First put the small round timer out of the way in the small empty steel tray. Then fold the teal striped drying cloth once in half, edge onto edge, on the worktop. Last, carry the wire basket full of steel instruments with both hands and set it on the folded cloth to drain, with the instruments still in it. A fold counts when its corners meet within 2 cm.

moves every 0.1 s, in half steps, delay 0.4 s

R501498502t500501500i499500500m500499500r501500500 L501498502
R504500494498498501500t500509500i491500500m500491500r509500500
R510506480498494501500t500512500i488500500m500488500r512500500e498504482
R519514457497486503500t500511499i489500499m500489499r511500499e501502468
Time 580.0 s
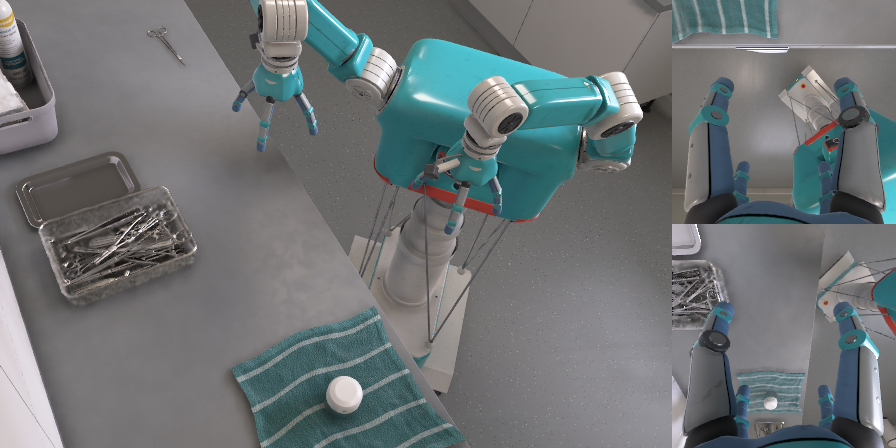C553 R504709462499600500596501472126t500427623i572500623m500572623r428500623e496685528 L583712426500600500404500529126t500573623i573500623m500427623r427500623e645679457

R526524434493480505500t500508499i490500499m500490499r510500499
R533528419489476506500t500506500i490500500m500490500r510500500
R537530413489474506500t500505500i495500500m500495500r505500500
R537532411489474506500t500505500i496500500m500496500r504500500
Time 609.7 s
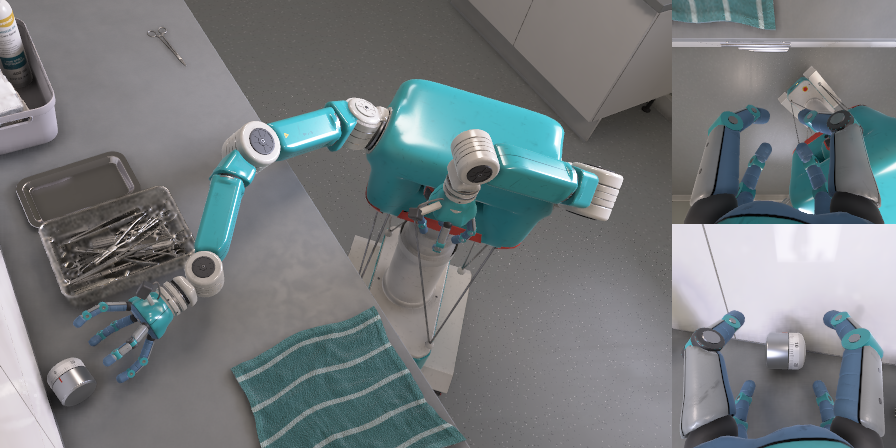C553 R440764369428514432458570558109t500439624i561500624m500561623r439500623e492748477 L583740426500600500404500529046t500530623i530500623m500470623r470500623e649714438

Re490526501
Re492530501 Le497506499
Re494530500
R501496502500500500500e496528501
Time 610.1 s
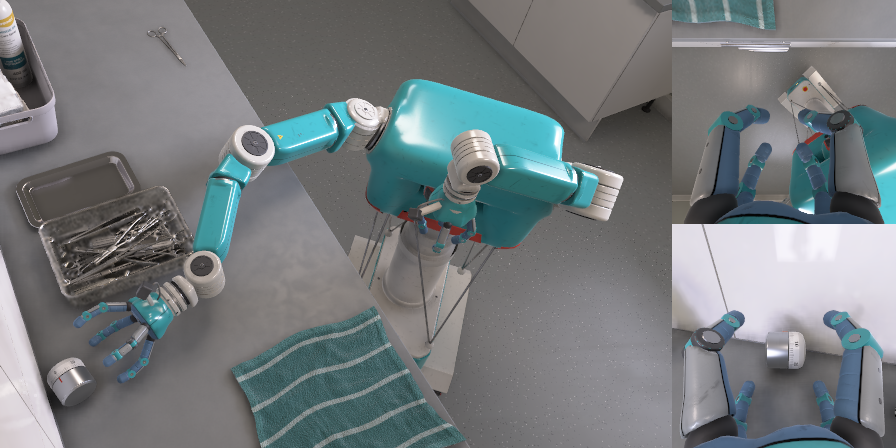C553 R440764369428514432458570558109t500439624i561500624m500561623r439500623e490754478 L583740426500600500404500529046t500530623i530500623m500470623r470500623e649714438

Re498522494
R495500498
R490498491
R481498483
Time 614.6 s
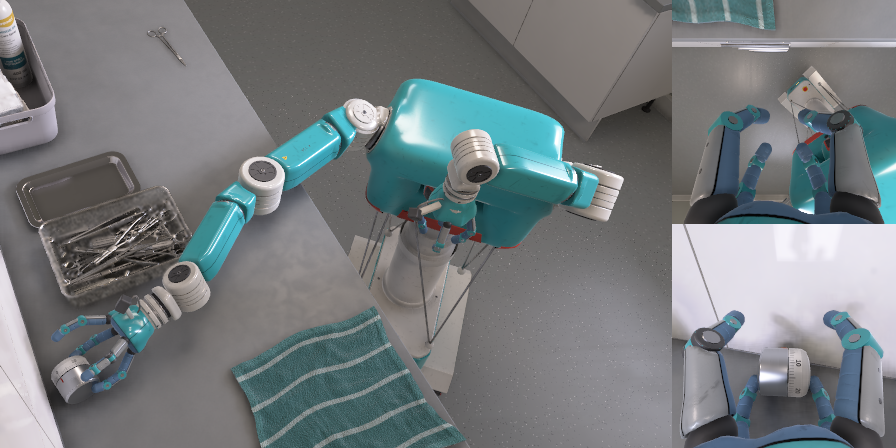C553 R434764363428514432458570558099t500439624i561500624m500551624r451500625e496762468 L583740426500600500404500529046t500530623i530500623m500470623r470500623e649714438

R515496514
R511496509
R506496504
hold
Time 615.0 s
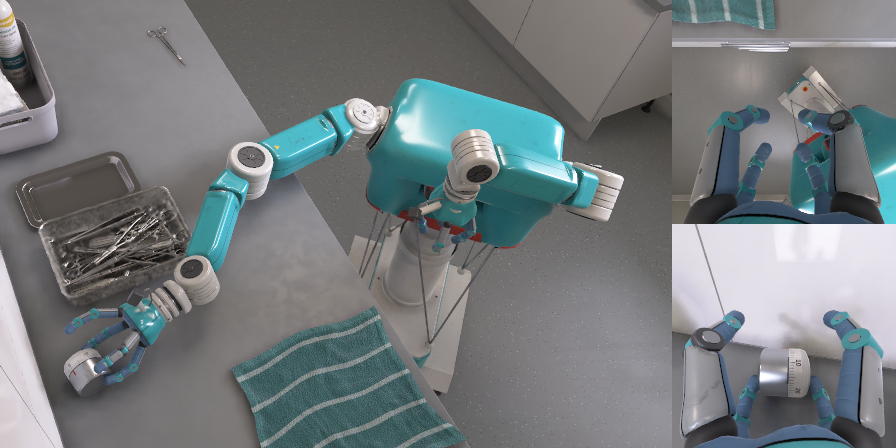C553 R438764367428514432459570558099t500439624i561500624m500551624r451500625e490760475 L583740426500600500404500529046t500530623i530500623m500470623r470500623e649714438

hold
R506494504501500497500
R511492509504500494500
R518490515507498491500
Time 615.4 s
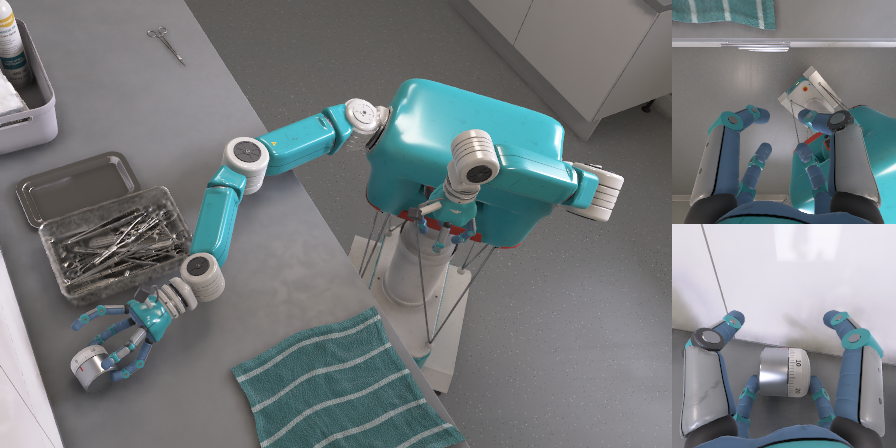C553 R439764368428514432458570558099t500439624i561500624m500551624r451500625e489760477 L583740426500600500404500529046t500530623i530500623m500470623r470500623e649714438

R524490519511498488500
R527488522514498487500
R530488526516498484500
R533490527514498485500
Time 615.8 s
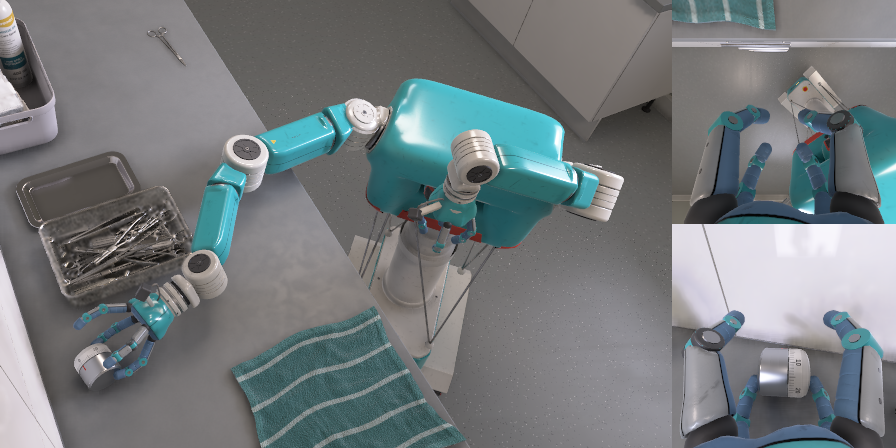C553 R442764370429519432461570560099t500439624i561500624m500551624r451500625e488758479 L583740426500600500404500529046t500530623i530500623m500470623r470500623e649714438

R536492530512498487500
R541492532511498488500
R545492533509498489500
R544492535509498490500
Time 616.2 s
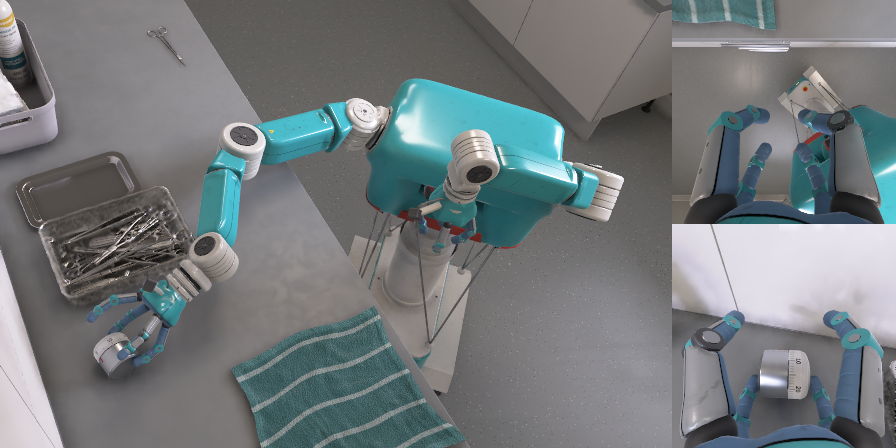C553 R448763375433534434467566567099t500439624i561500624m500552624r451500625e486754483 L583740426500600500404500529046t500530623i530500623m500470623r470500623e649714438

R545494537509498490500
R547494537509500490500
R546494535509500490500
R543494534507498491500
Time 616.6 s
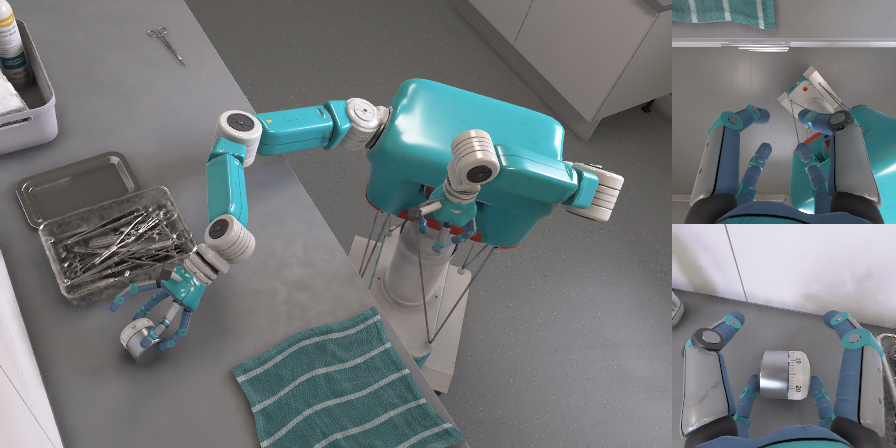C553 R457762382437545436471563572099t500439624i561500624m500552624r451500625e484750488 L583740426500600500404500529046t500530623i530500623m500470623r470500623e649714438

R539496533507498491500
R530496526506500494500e500486511
R520494516502500495500
R510496509501500497500
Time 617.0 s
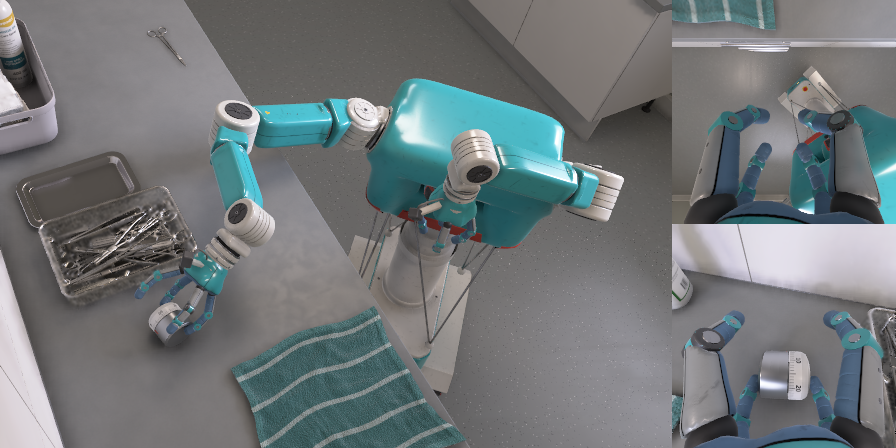C553 R467762390441553439475560576099t500439624i561500624m500552624r451500625e482748493 L583740426500600500404500529046t500530623i530500623m500470623r470500623e649714438

R503496503
hold
hold
R503496503503496503500
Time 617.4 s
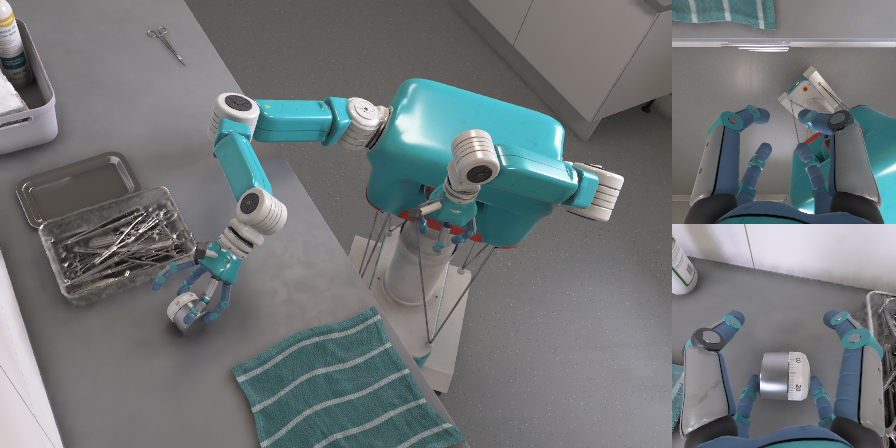C553 R472762394443557440477558578099t500439624i561500624m500552624r451500625e482746495 L583740426500600500404500529046t500530623i530500623m500470623r470500623e649714438

R507496502507492508500
R513494502511488513500
R520494502517486517500
R522494501520484521500
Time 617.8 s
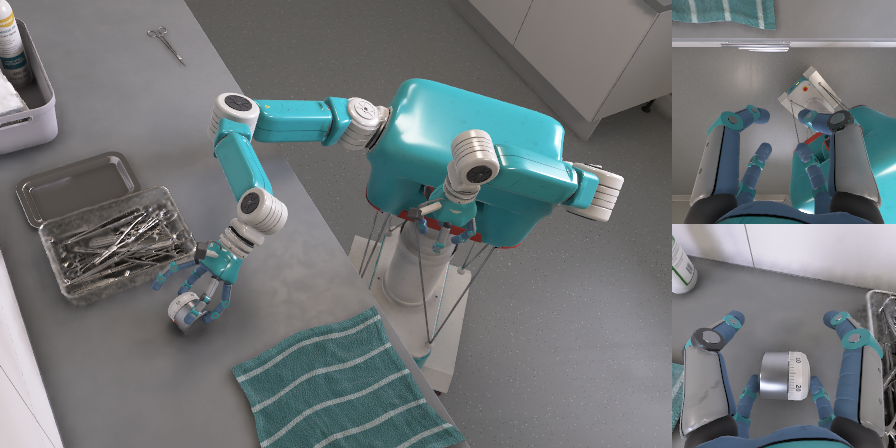C553 R472762394444557440476557578099t500439624i561500624m500552624r451500625e482746495 L583740426500600500404500529046t500530623i530500623m500470623r470500623e649714438

R522494503520480521500
R523494505518480521500
R523494505519482523500
R522494503521482523500
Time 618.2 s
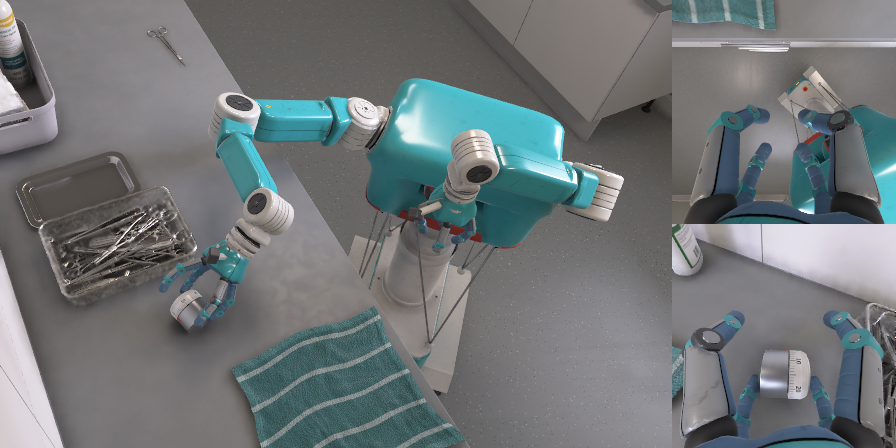C553 R475762394442557441461544581099t500439624i561500624m500552624r452500625e483745494 L583740426500600500404500529046t500530623i530500623m500470623r470500623e649714438

R522496503521480523500
R523498505521480523500
R523498507521482523500
R522500507520482521500
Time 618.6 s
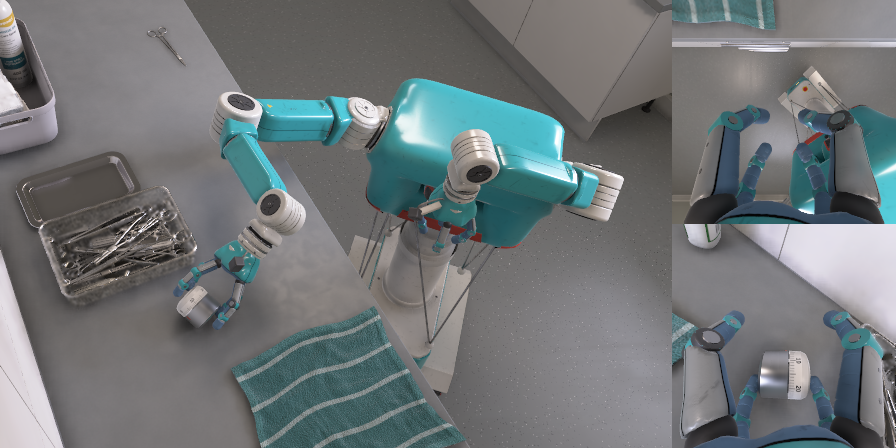C553 R480762394441555441443524579099t500439624i561500624m500552624r451500625e484744493 L583740426500600500404500529046t500530623i530500623m500470623r470500623e649714438

R522502507518480521500
R522502507519480523500
R522504507521482523500
R522506507520482521500
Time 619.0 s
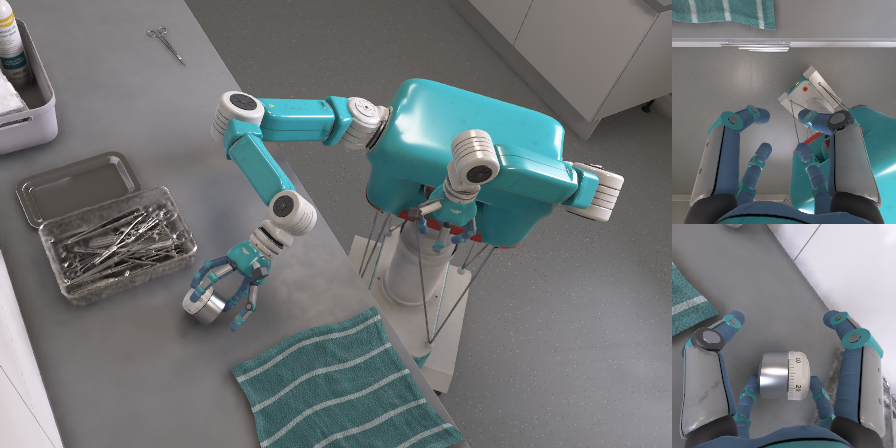C553 R485762395441554440429501571099t500439624i561500624m500552624r451500625e484742492 L583740426500600500404500529046t500530623i530500623m500470623r470500623e649714438

R520506510520480521500
R520506510521480523500e503490503
R520506510519482523500
R520506510519482523500
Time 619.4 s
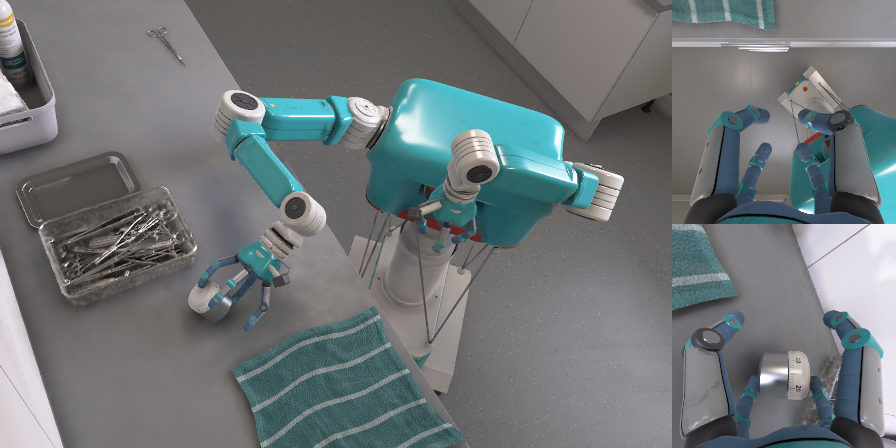C553 R490764397440553439422478558099t500439624i561500624m500552624r451500625e485742492 L583740426500600500404500529046t500530623i530500623m500470623r470500623e649714438

R518506511521482523500
R519506512520482521500
R517506511517482519500
R510504509513488514500
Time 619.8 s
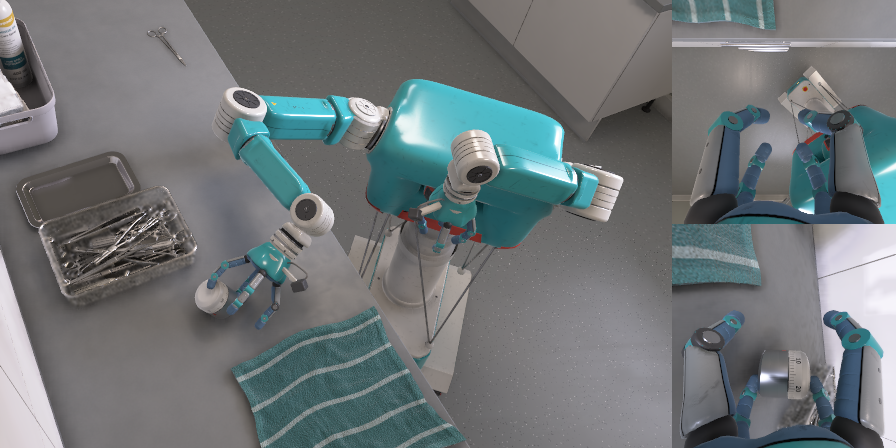C553 R494767399440551438420457542099t500439624i561500624m500552624r451500625e485740493 L583740426500600500404500529046t500530623i530500623m500470623r470500623e649714438

R506502506508492510500
R506498504504496505500
hold
hold
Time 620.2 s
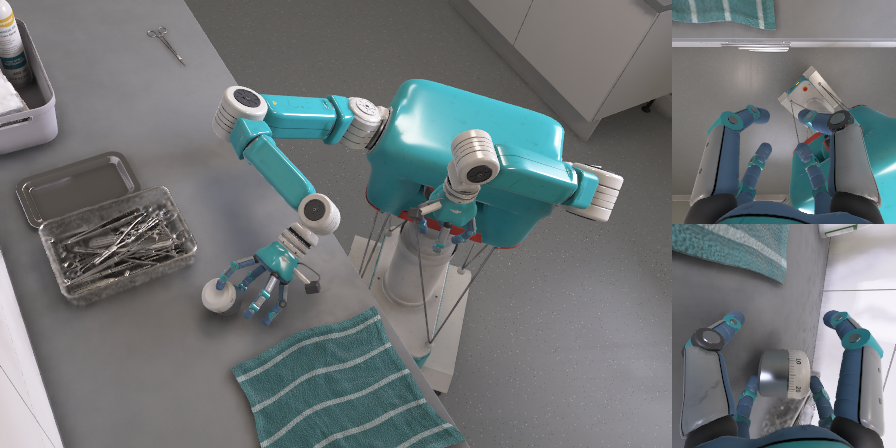C553 R497769401441551438423441525099t500439624i561500624m500552624r451500625e485740493 L583740426500600500404500529046t500530623i530500623m500470623r470500623e649714438

hold
Rm500496500r505500500
Rm500500501r500500501
Rt500498500i502500500m500502500r499500500
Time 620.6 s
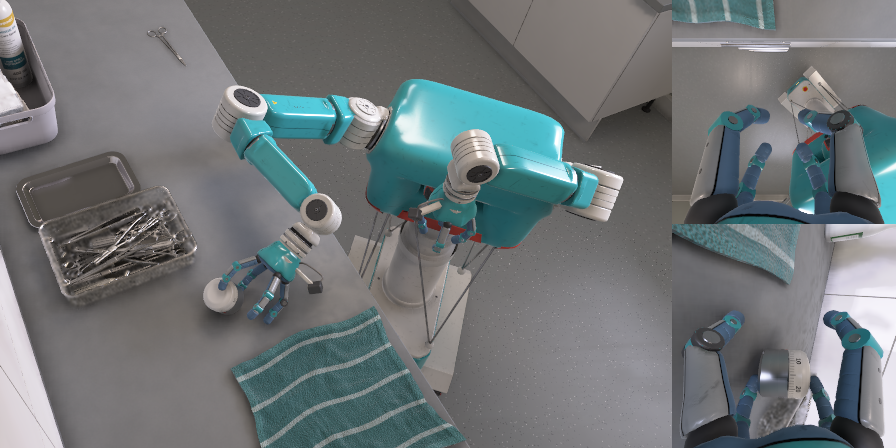C553 R497769401441550437424439523099t500439624i561500624m500552624r451500625e485740493 L583740426500600500404500529046t500530623i530500623m500470623r470500623e649714438

Rt500497500i503500500m500503500r498500500
R501498502i501500500
Ri498500500r499500500
Ri496500500
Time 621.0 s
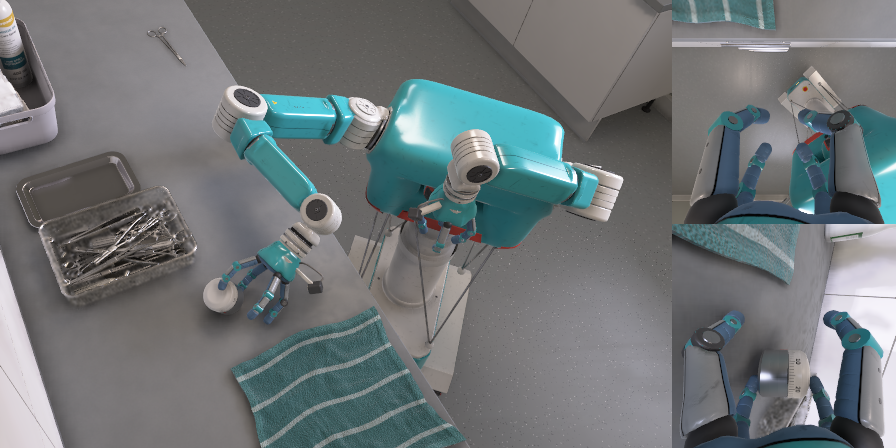C553 R497769401441550437424439523101t500438624i561500624m500553625r449500625e485740493 L583740426500600500404500529046t500530623i530500623m500470623r470500623e649714438

R504496505
R508496510
R513496512
R514496516
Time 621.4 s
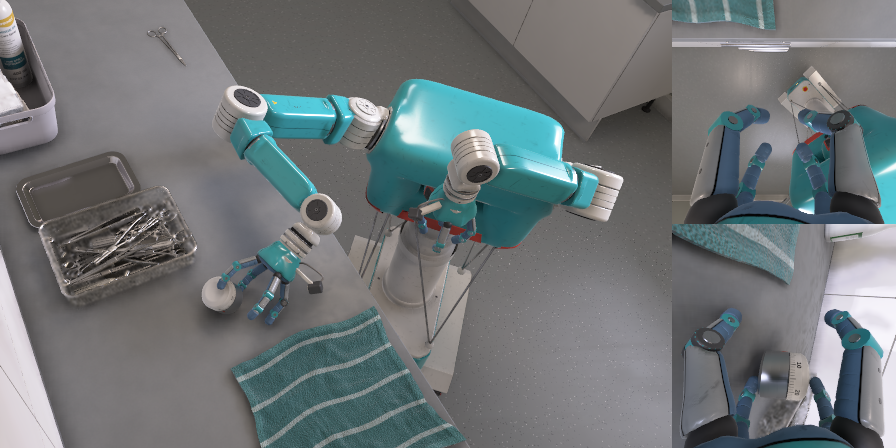C553 R497769401441550437424439523106t500436624i561500624m500555625r448500625e485740493 L583740426500600500404500529046t500530623i530500623m500470623r470500623e649714438

R515496518
R517496517
R519494519t500501500m500503500r496500500
R521492523499502498500t500502500i501500500m500504499r493500499
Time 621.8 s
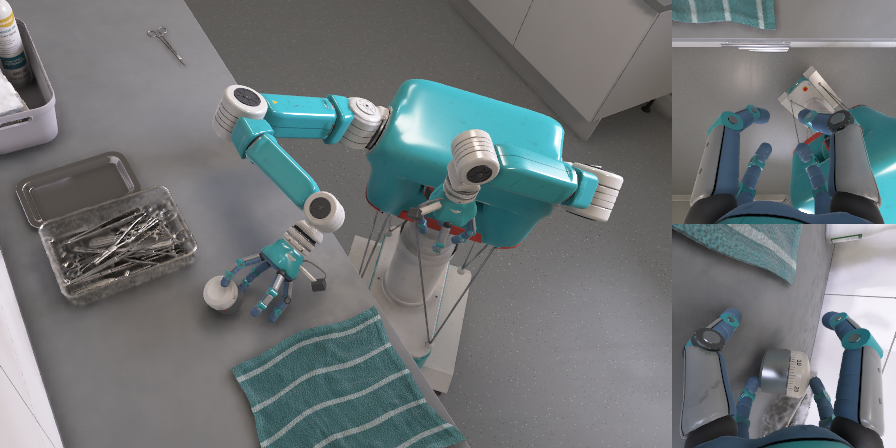C553 R500769403441550437424439523106t500436624i560500624m500555625r448500625e485739494 L583740426500600500404500529046t500530623i530500623m500470623r470500623e649714438

R521488524501502496500t500503500m500504499
R520484521502506489500m500503499r495500499
R519482517503512478500m500502499r497500499
R513482512503516473500
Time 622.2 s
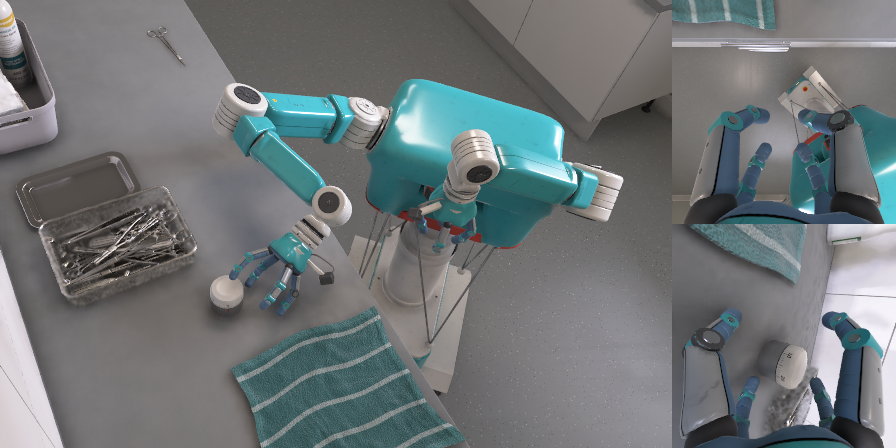C553 R504768407441551437424439523107t500437624i560500624m500557624r445500625e485738494 L583740426500600500404500529046t500530623i530500623m500470623r470500623e649714438

R510480511505516471500e508484499
R510480509506516468500m500501500
R510480509503518467500
R508482510504518469500
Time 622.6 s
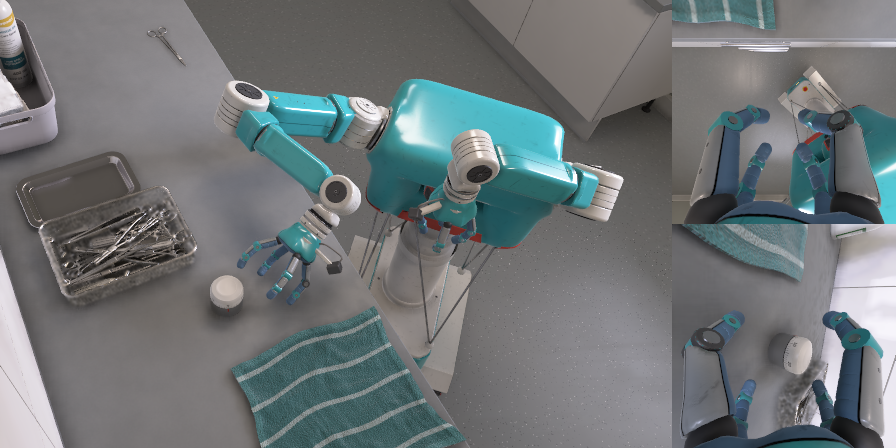C553 R507765411444560443418450528107t500439624i560500624m500560623r440500624e487736494 L583740426500600500404500529046t500530623i530500623m500470623r470500623e649714438

R508482510505516471500
R507484508504514475500
R504488505502510482500
R501492504501504491500
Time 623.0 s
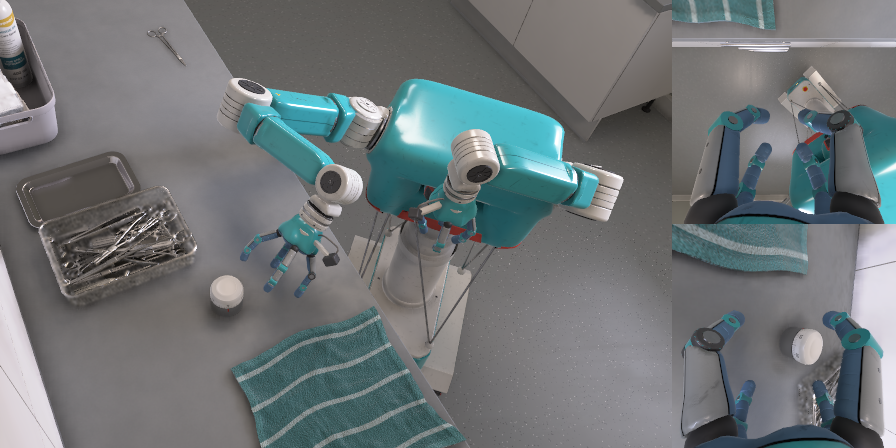C553 R509762413453575453413469538108t500439624i560500624m500561623r440500623e488734494 L583740426500600500404500529046t500530623i530500623m500470623r470500623e649714438

hold
R501496502
hold
hold
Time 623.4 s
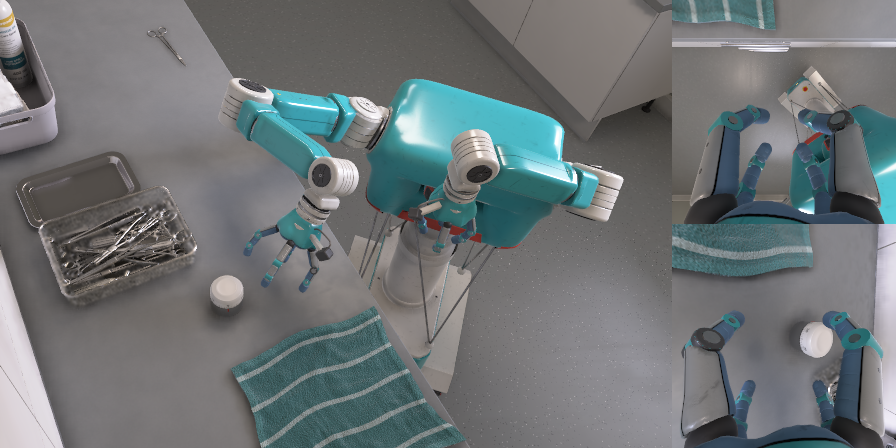C553 R510760414461582458412480544108t500439624i560500624m500561623r440500623e488733493 L583740426500600500404500529046t500530623i530500623m500470623r470500623e649714438

R501492504 L501492502
R501480504e499496496 L501480504e497490499
R501462504498502501500e497490492 L502464506498500501500e496478499
R501452504e499482492 L500452506e493472505
R501448504e502478493 L501448504e488470508
R499454503e503474497 L501454502e490468508
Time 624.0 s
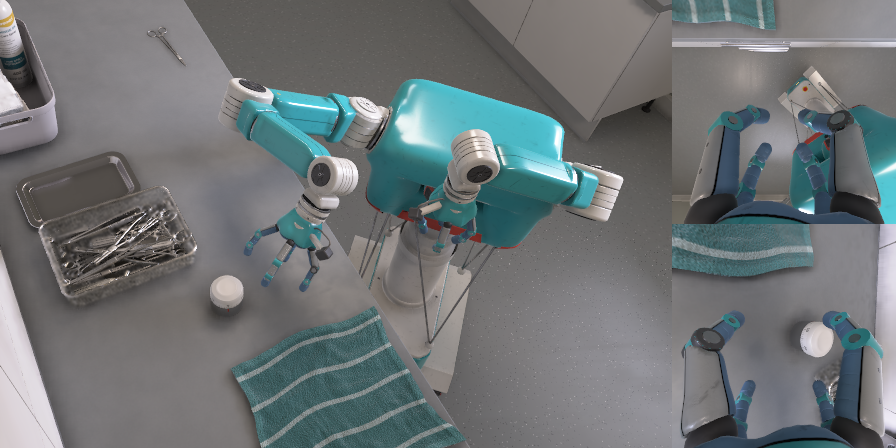C553 R511759415461582458412480544108t500439624i560500624m500561623r440500623e488733493 L583739426500600500404500529046t500530623i530500623m500470623r470500623e649713438

R501464502e502474499 L501464502e495470504
R501466502e502474499 L501464502e495470504
R500462500e502472499 L500464500e496470506
R500462500e501474497 L500464500e496470506
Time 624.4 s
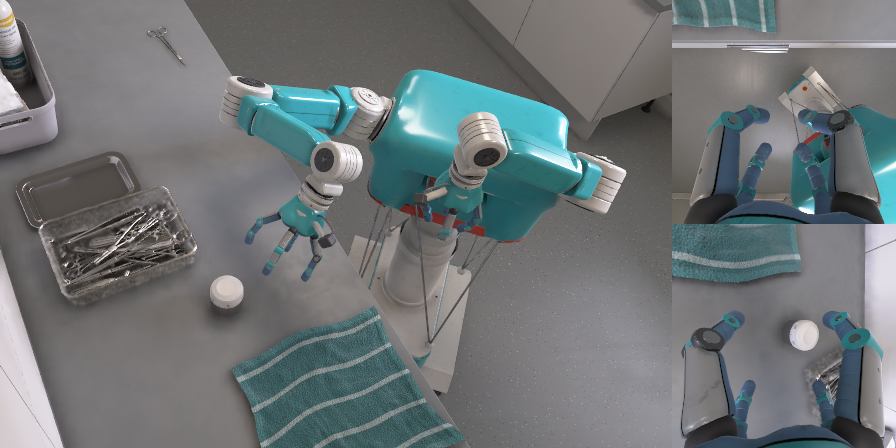C553 R511749415460581458413481545108t500439624i560500624m500561623r440500623e489728492 L583728427500600500404500529046t500530623i530500623m500470623r470500623e647707440

R501466502e501474497 L501464502e497470503
R501466502e501474497 L501464502e496470501
R500466500502500499500e501474497 L500466500e496470501
R500474500e499478498 L500474500e499472496
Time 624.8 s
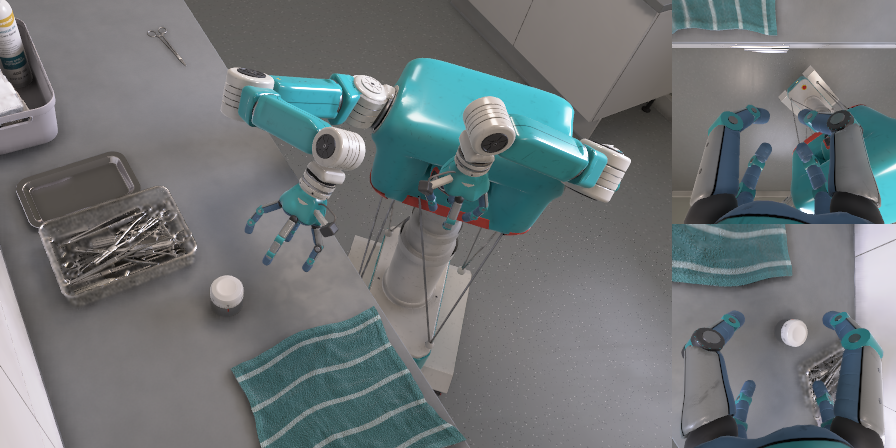C553 R510741415460581458413481545108t500439624i560500624m500561623r440500623e489722491 L583721427500600500404500529046t500530623i530500623m500470623r470500623e646700441

Re497492499 Le502486493
R500498500 L500496500500500500500
hold
R501494502
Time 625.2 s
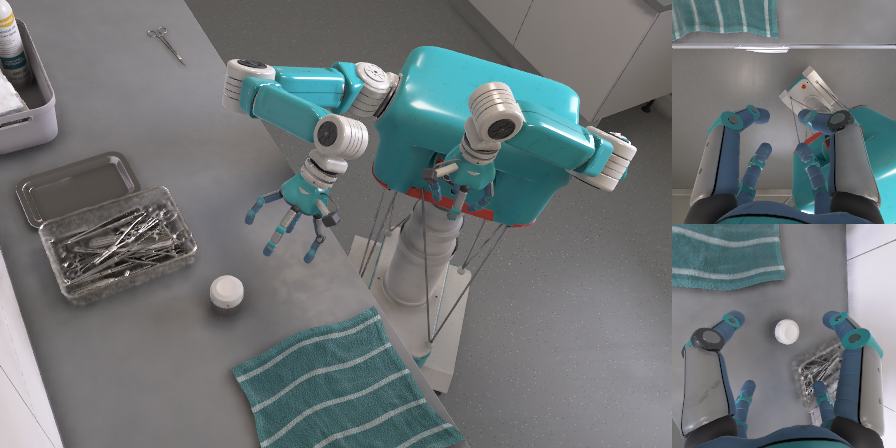C553 R510734415461582458413481545108t500439624i560500624m500561623r440500623e490716491 L583714427500600500404500529046t500530623i530500623m500470623r470500623e646693441

hold
Rt500504500i498500500m500497500r503500500
R498500501499504498500t500510500i490500500m500490500r510500500
R493504498500508494500t500505500i494500501m500493501r507500501e501492502
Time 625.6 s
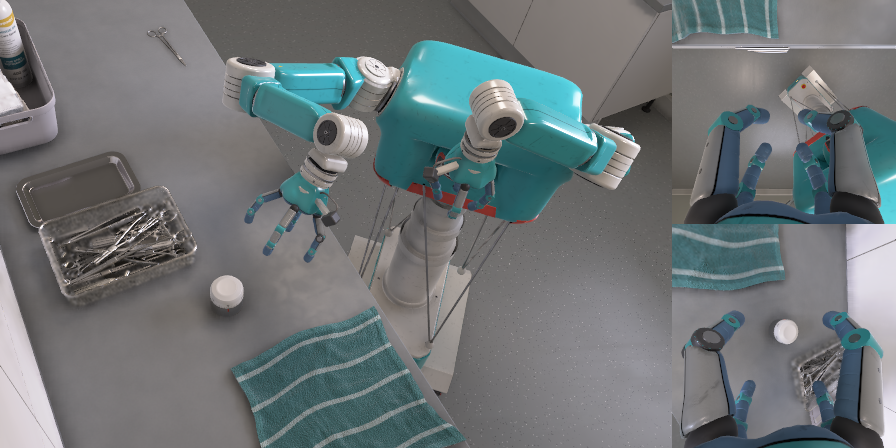C553 R510734414461582459413480545108t500439624i560500624m500561623r440500623e490716490 L583714426500600500404500529046t500530623i530500623m500470623r470500623e646693441

R486508496502516489500t500499500i500500499m500499500r501500500
R480512496503524484500t500499500i497500500m500497500r503500500 L501498502
R477520493504528482500t500501499i498500499r503500499
R474520492504530480500t500504500i496500500e504502492
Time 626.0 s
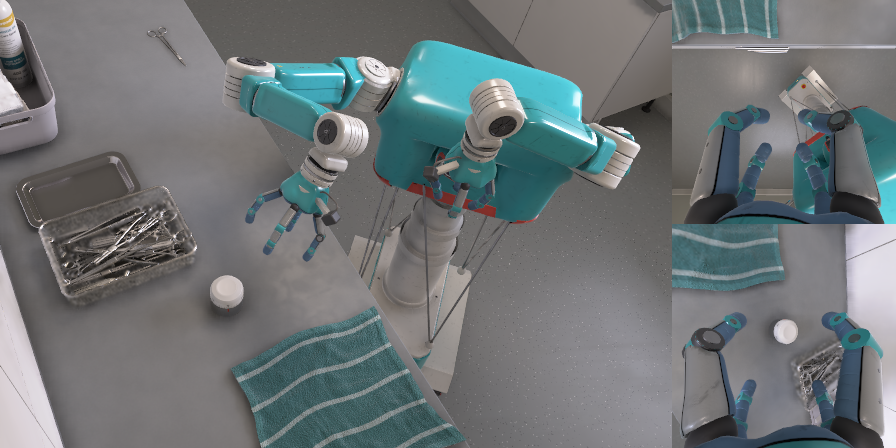C553 R510735414461583459413482546097t500445624i555500624m500555623r445500623e490716491 L583713426500600500404500529046t500530623i530500623m500470623r470500623e646693441

R475520494504530480500t500502500i499500500r501500500e502508493
R475518494502528480500t500509500i487500500m500487500r512500500e501512491
R474520492502528480500t500501500i499500500m500499500r501500500
R474520492504530482500t500504500i494500500m500494500r505500500
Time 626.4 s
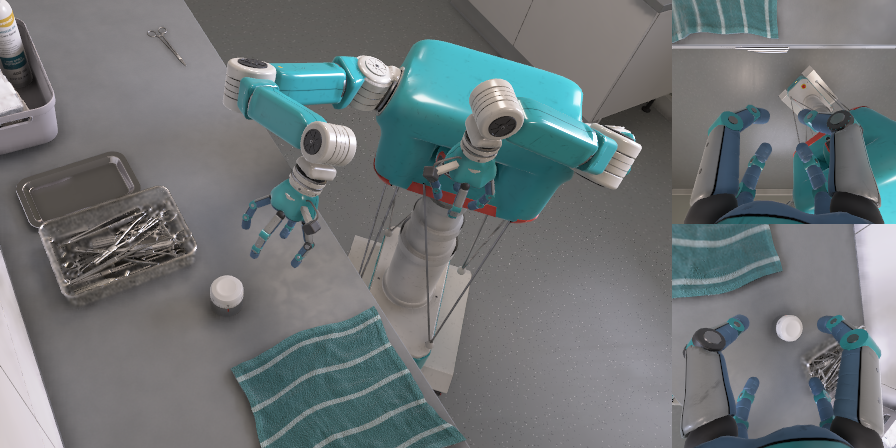C553 R505739413465588469421490561093t500445623i553500623m500552623r449500623e490716489 L583714426500600500404500529046t500530623i530500623m500470623r470500623e646693441

R475520494504530482500t500498500i505500500m500505500r495500500
R475520494502528480500
R475520494502528480500
R474518492504530482500
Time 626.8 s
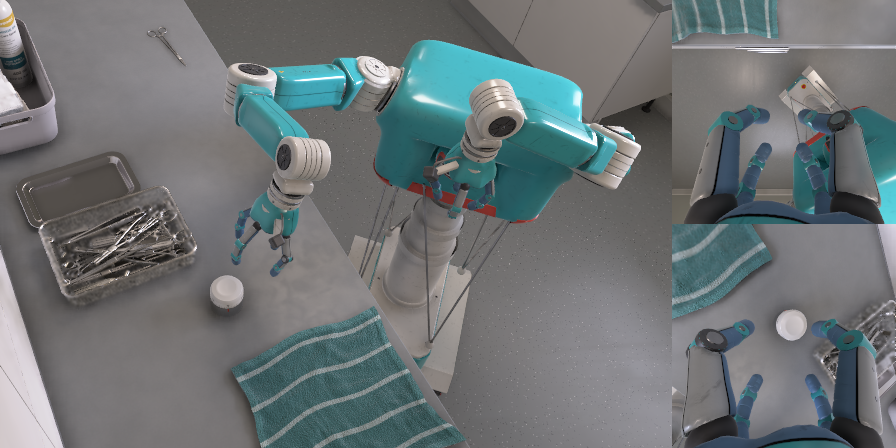C553 R500744411473594478437500577082t500450623i547500624m500546624r454500623e491719487 L583714426500600500404500529046t500530623i530500623m500470623r470500623e646693441

R474518492504528482500
R477518493502526482500
R482512498502520487500
R489506500501512491500
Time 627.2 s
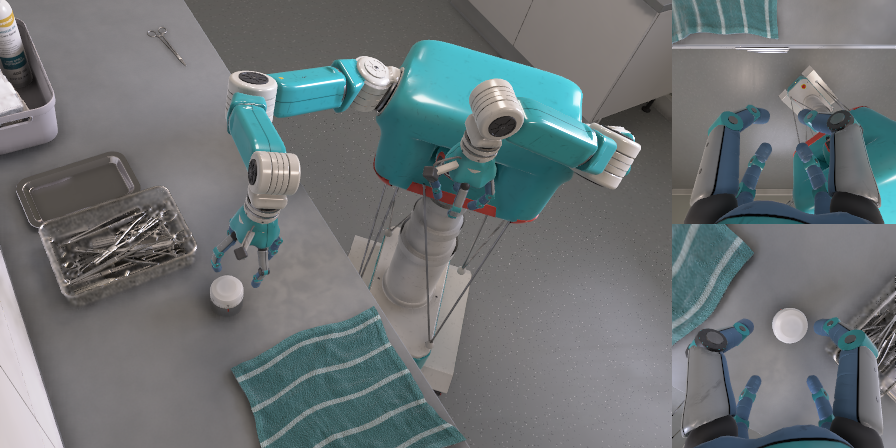C553 R494749409484598486456506590087t500449623i550500624m500550624r450500623e492722484 L583714426500600500404500529046t500530623i530500623m500470623r470500623e646693441

R496502499501506496500
hold
hold
hold
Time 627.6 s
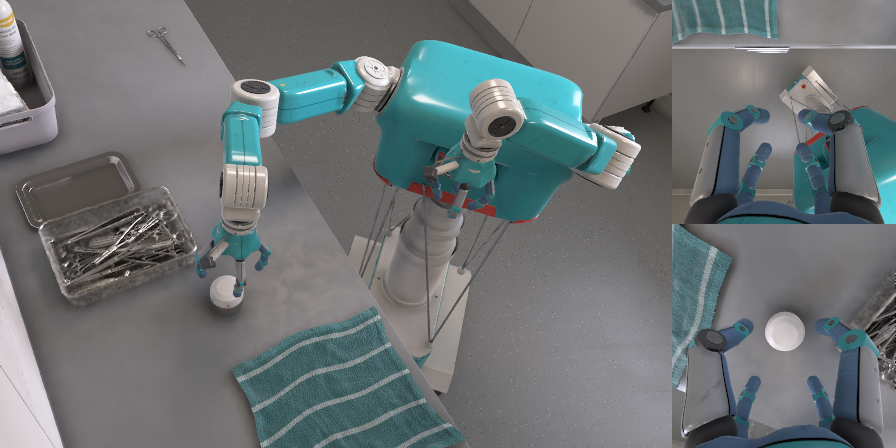C553 R490753407494599490473508596087t500449623i551500624m500550624r450500623e493724482 L583714426500600500404500529046t500530623i530500623m500470623r470500623e646693441

R501506502
R499518498
R497534497
R497546497
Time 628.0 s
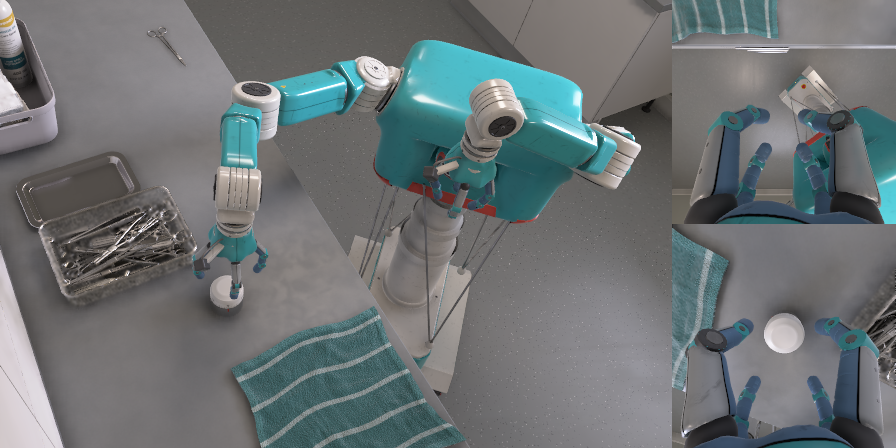C553 R489754407495599491475508596087t500449623i551500624m500550624r450500623e493724481 L583714426500600500404500529046t500530623i530500623m500470623r470500623e646693441

R497550499
R499548498
R500546500
R501542502
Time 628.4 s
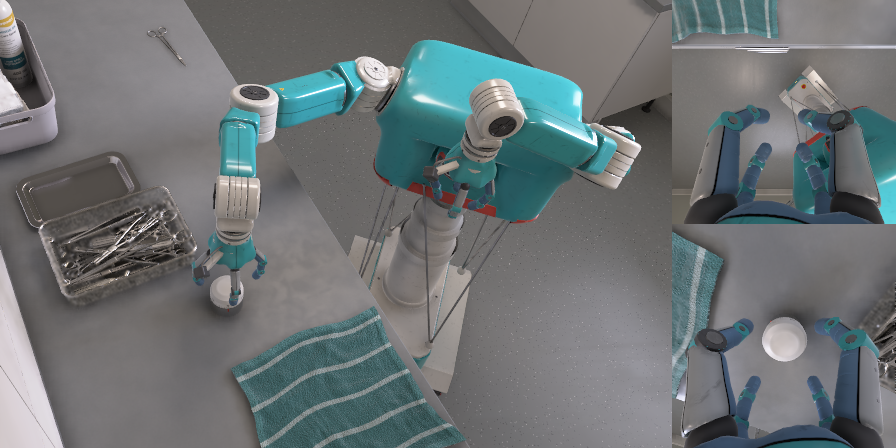C553 R489761406495599491475508596087t500449623i551500624m500550624r450500623e492728482 L583714426500600500404500529046t500530623i530500623m500470623r470500623e646693441

R501530502
R501516502
R503506501
R501500502
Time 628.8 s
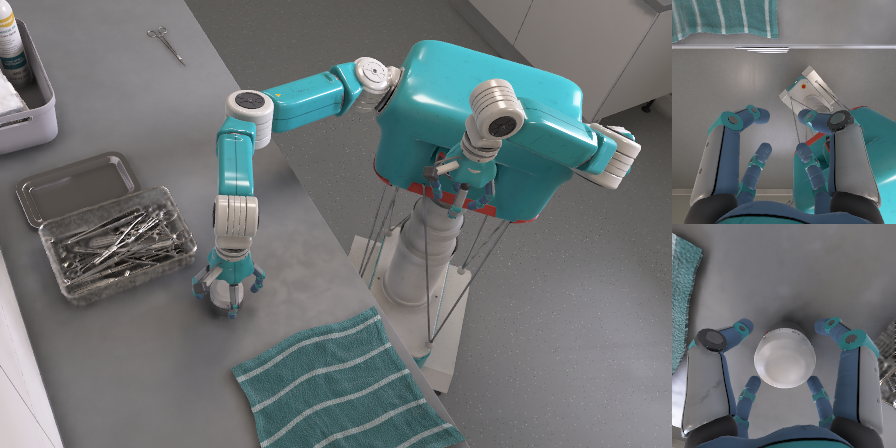C553 R489772406495599491475508596087t500449623i551500624m500550624r450500623e490733483 L583714426500600500404500529046t500530623i530500623m500470623r470500623e646693441

hold
hold
Rt500505500i497500500m500497500r504500500
Rt500506500i496500500m500496500r505500500
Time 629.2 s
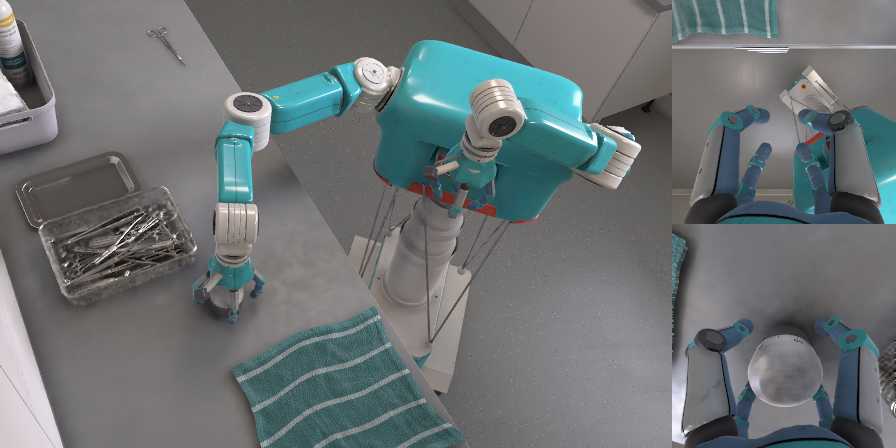C553 R489775406495599491475508596087t500449623i551500624m500550624r450500623e490734483 L583714426500600500404500529046t500530623i530500623m500470623r470500623e646693441

hold
Rt500503500i496500500m500496500r505500500
Rt500504500i496500500m500496500r505500500
Rt500504500i496500500m500496500r505500500
Rt500505500i495500500m500495500r505500500
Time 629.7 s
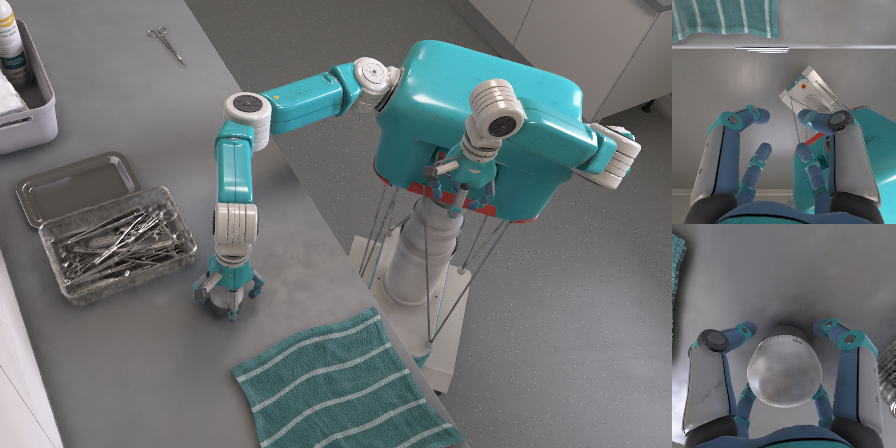C553 R489775406495599491475508596079t500455623i548500624m500547624r454500623e490734483 L583714426500600500404500529046t500530623i530500623m500470623r470500623e646693441

Rt500505500i495500500m500495500r505500500
Rt500505500i495500500m500495500r505500500
Rt500505500i495500500m500495500r505500500
Rt500506500i495500500m500494500r505500500
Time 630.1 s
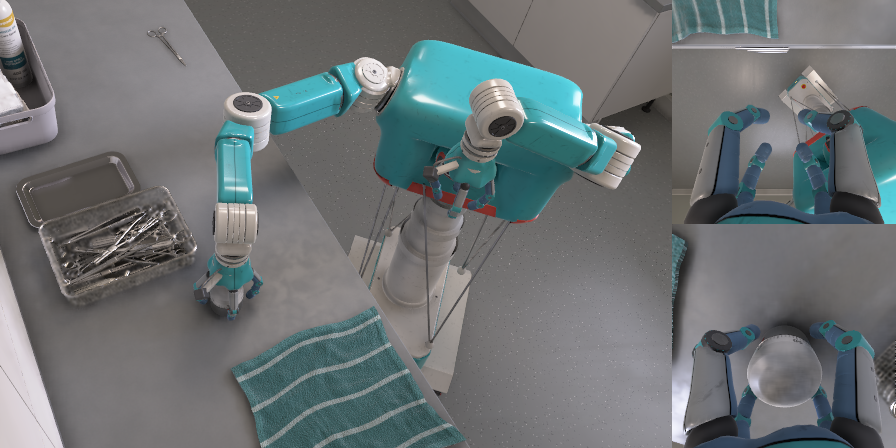C553 R489775406495599491475508596070t500459623i543500624m500543624r459500623e490734483 L583714426500600500404500529046t500530623i530500623m500470623r470500623e646693441

Rt500501500i494500500m500494500r506500500
Rt500502499i499500499m500498499r501500499
Rt500508497i490500497m500490497r510500497
Rt500515495i481500494m500481494r519500494
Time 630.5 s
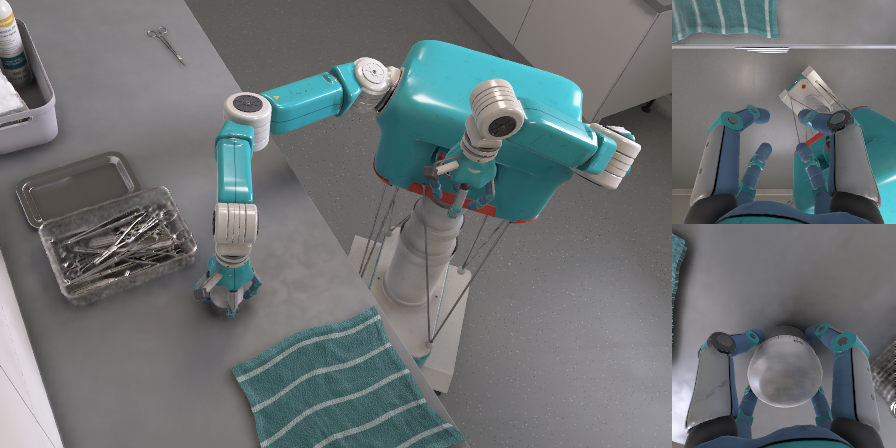C553 R489775406495599491475508596059t500465624i538500624m500537624r465500624e490734483 L583714426500600500404500529046t500530623i530500623m500470623r470500623e646693441

Rt500519494i475500492m500474491r525500491
hold
Rt500517495
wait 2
R501488502
R501480502
R503470501
R503464501
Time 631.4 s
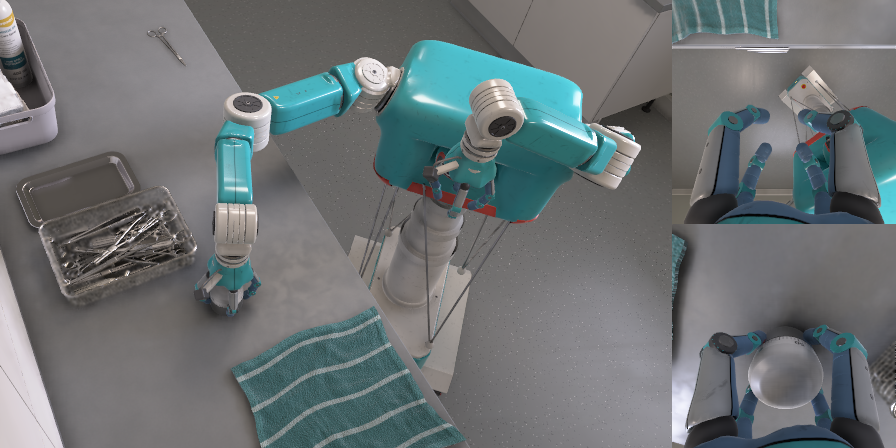C553 R489775406495599491475508596056t500466623i536500623m500536623r466500623e490734483 L583714426500600500404500529046t500530623i530500623m500470623r470500623e646693441

R501468502
R501476502
R501486502
hold
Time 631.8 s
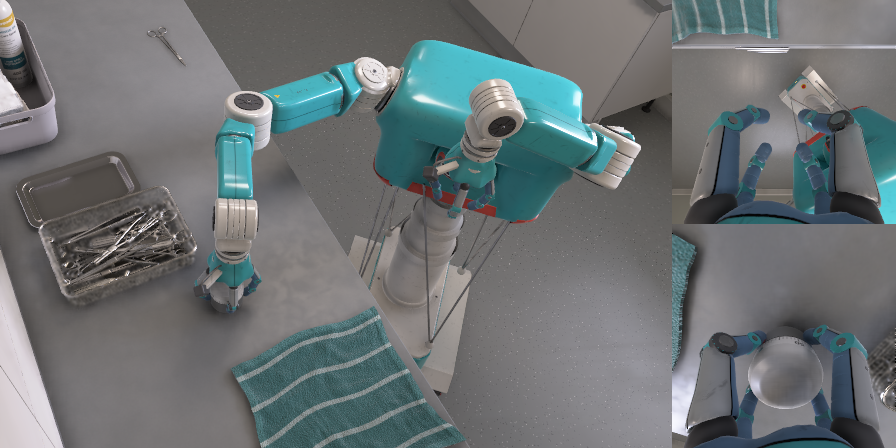C553 R489770406495599491475508596056t500466623i536500623m500536623r466500623e490732482 L583714426500600500404500529046t500530623i530500623m500470623r470500623e646693441

hold
hold
R494484506
R488472513
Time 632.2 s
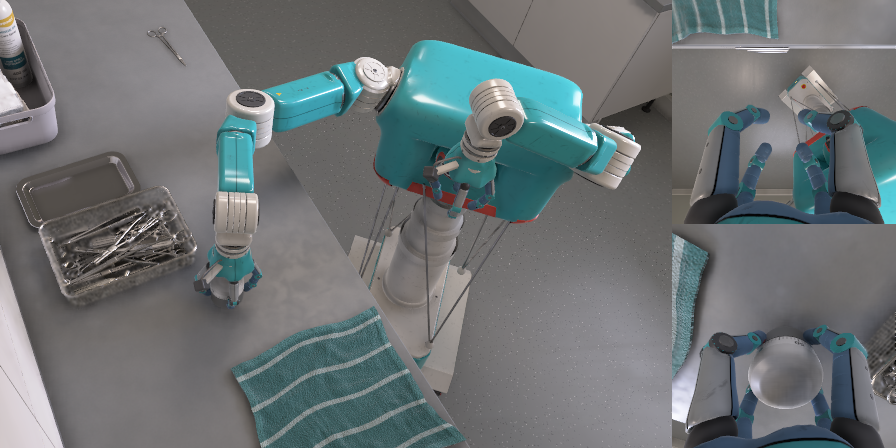C553 R489768406495599491475508596056t500466623i536500623m500536623r466500623e491731482 L583714426500600500404500529046t500530623i530500623m500470623r470500623e646693441

R478454522
R470440529
R462438537500502500500
R455444541500506500500
R445460549500510500500
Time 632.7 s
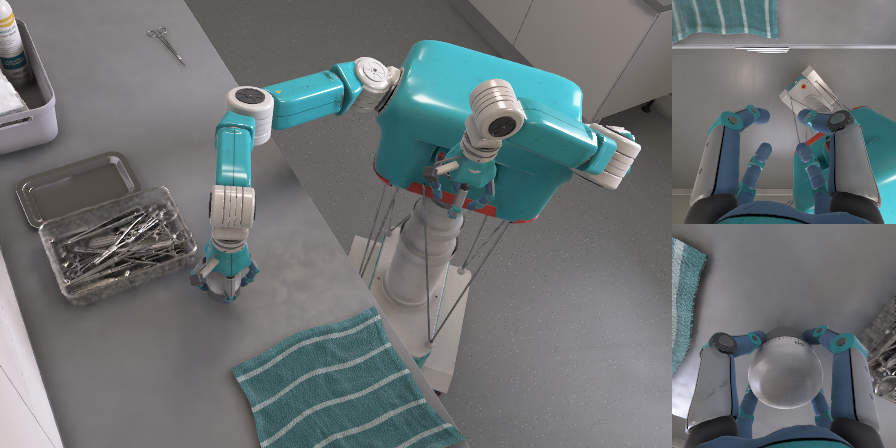C553 R486763408495599491475508596056t500466623i536500623m500536623r466500623e490728484 L583714426500600500404500529046t500530623i530500623m500470623r470500623e646693441

R439476555500514500500
R432488560500518500500
R428494561500520500500
R429496563501520502500
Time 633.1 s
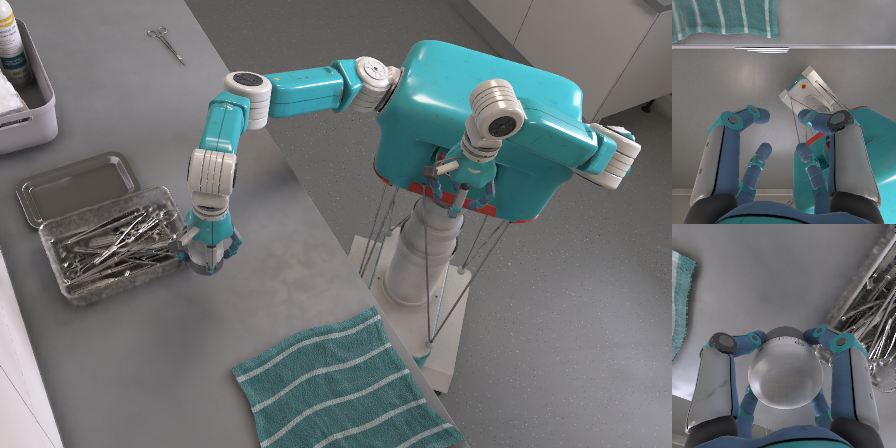C553 R475752417494599491479508597056t500466623i536500623m500536623r466500623e487723490 L583714426500600500404500529046t500530623i530500623m500470623r470500623e646693441

R429494563501520502500
R429494563500520500500
R429494563500520500500
R429494563500518500500
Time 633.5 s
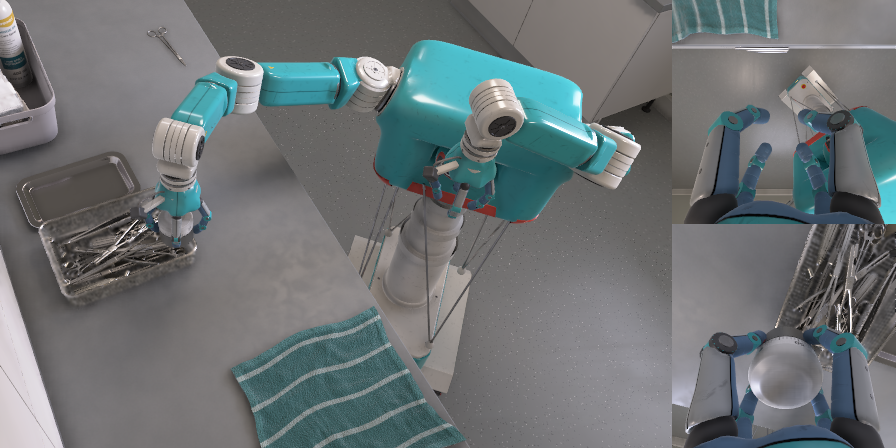C553 R459751430493599492493508599056t500466623i536500623m500536623r466500623e483723499 L583714426500600500404500529046t500530623i530500623m500470623r470500623e646693441

R431494562500518500500
R431496562501520502500
R432498560501518502500
R435502557500514500500
